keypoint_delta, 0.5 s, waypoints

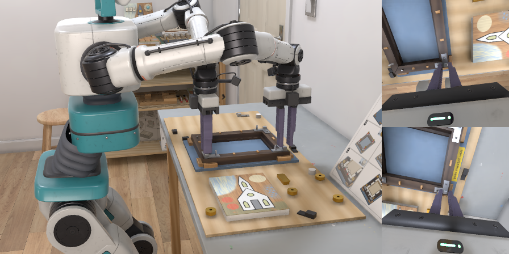R 266 500 1267, 0 100 0, 98 0 21, 19. L 33 497 1229, 0 100 0, 17 0 -98, 19. Base. Camera 1350, -1 33 94, 100 3 0

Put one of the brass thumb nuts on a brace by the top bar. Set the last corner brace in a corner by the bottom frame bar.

R554482397492501472507501527 L544484640499500496500500507 B500500500
